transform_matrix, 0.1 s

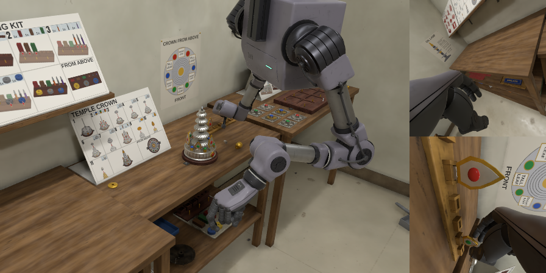R -134 -679 57, -71 -47 -53, 53 -84 3, 18, tips 15 30 124, 22 63 125, 5 63 125, -11 40 66, -27 37 60. L 297 288 197, 6 6 -100, -100 5 -5, 40, tips 15 -19 124, 23 -75 125, 5 -74 125, -11 -40 66, -27 -38 59. Base. Camera 678 1047 888, -33 -83 -45, -93 35 5
right matrix: 0.461 0.534 -0.709 -0.134 0.262 -0.845 -0.467 -0.679 -0.848 0.030 -0.529 0.057; gripper: 0.018; thumb: 0.015 0.030 0.124; index: 0.022 0.063 0.125; middle: 0.005 0.063 0.125; ring: -0.011 0.040 0.066; little: -0.027 0.037 0.060
left matrix: -0.042 -0.998 0.056 0.297 -0.997 0.046 0.063 0.288 -0.065 -0.053 -0.996 0.197; gripper: 0.040; thumb: 0.015 -0.019 0.124; index: 0.023 -0.075 0.125; middle: 0.005 -0.074 0.125; ring: -0.011 -0.040 0.066; little: -0.027 -0.038 0.059
base: 0.000 0.000 0.000

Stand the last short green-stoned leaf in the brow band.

right matrix: 0.462 0.535 -0.707 -0.134 0.262 -0.844 -0.467 -0.679 -0.847 0.031 -0.531 0.050; index: 0.022 0.064 0.125; middle: 0.005 0.064 0.126; little: -0.027 0.038 0.059
left ring: -0.012 -0.040 0.066
